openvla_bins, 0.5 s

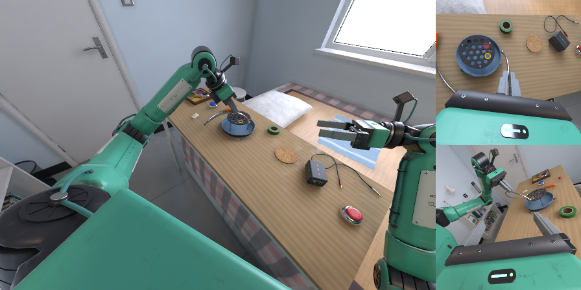R 316 -52 437, -87 -18 46, 50 -33 80, 110. L 67 -139 572, 53 53 66, 32 60 -73, 4. Camera 498, 0 -70 -71

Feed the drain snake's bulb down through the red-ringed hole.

128 128 128 128 128 128 255 153 96 134 115 61 113 0
